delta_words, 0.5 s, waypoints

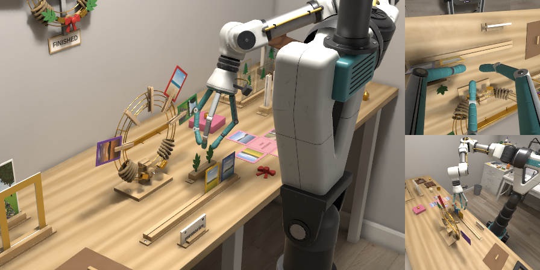R 26 766 1449, -25 92 -29, -92 -32 -22, 31, tips 0 -21 199, 19 11 200, -19 11 200. Base. Camera 938, 1 46 89, 100 -2 0

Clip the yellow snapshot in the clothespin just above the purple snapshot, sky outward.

R right 25 down 79 away 12 ccw 8 tipleft 3 close 1t500501500i500500500m500500500 B500500500
